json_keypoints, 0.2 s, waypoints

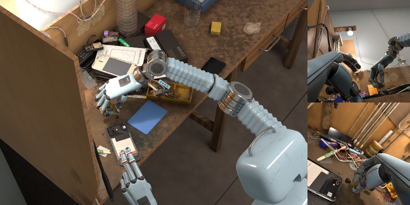R 818 7 822, -1 1 -100, 60 80 0, 4, tips 18 78 127, 25 97 127, 8 101 129, -11 108 123, -28 111 106. L 623 120 798, 74 -57 -36, -47 -6 -88, 108, tips 14 -29 126, 25 -155 128, 6 -155 127, -9 -63 72, -21 -61 62. Camera 79 683 2145, 39 -47 -79, -77 -64 0
{"right": {"points": [819.4, 6.2, 942.2, 811.2, -2.8, 822.2, 825.7, 16.7, 822.2], "thumb": [17.5, 78.2, 126.7], "index": [25.3, 96.9, 126.7], "middle": [8.1, 101.1, 129.2], "ring": [-11.4, 108.3, 122.6], "little": [-27.7, 111.3, 106.0]}, "left": {"points": [534.1, 188.2, 841.3, 592.7, 116.8, 741.4, 653.3, 123.9, 854.0], "thumb": [14.3, -28.8, 126.1], "index": [24.6, -155.2, 127.8], "middle": [6.2, -155.2, 127.0], "ring": [-9.3, -62.8, 71.6], "little": [-20.7, -61.0, 62.4]}}

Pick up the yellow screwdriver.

{"right": {"points": [819.2, 6.4, 942.0, 812.3, -0.8, 822.0, 824.2, 15.2, 822.0], "thumb": [19.1, 83.0, 125.1], "index": [23.6, 91.5, 125.1], "middle": [7.4, 96.8, 127.5], "ring": [-11.3, 108.5, 122.6], "little": [-27.6, 110.6, 106.3]}, "left": {"points": [534.1, 188.4, 841.3, 592.7, 117.1, 741.4, 653.2, 124.1, 854.0], "thumb": [14.1, -28.6, 126.0], "ring": [-9.6, -63.0, 71.2], "little": [-19.9, -61.1, 62.3]}}
